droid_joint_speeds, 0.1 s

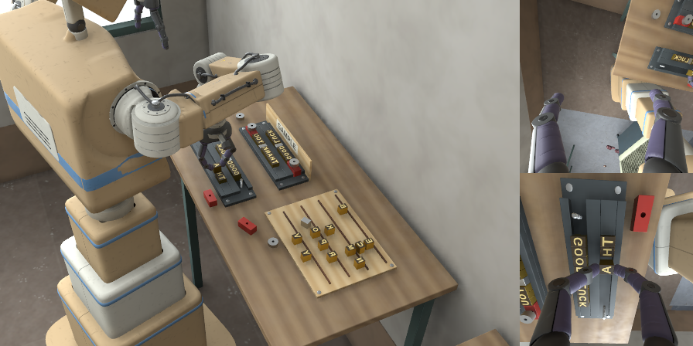R joints 88 -3 -112 95 -68 -5 22, 307 -55 43, -1 0 -100, -97 26 1, 17, tips 0 -17 146, 0 17 146. L joints 136 40 -123 118 -74 29 -109, 347 300 275, 0 0 -100, 0 -100 0, 126, tips 0 75 146, 0 -74 147. Torso joints 547. Base. Camera -433 -1168 1239, 46 57 -68, 78 -63 0

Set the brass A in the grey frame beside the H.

[-0.02, 0.04, -0.01, 0.07, 0.01, -0.04, 0.02, 0.99, 0.000, 0.000, 0.000, 0.000, 0.000, 0.000, 0.00, 0.00, 0.00, 0.00, 0.00, 0.00, 0.00, 0.00, 0.000, 0.000, 0.000, 0.000, 0.000, 0.000, 0.000, 0.000, 0.000, 0.00]
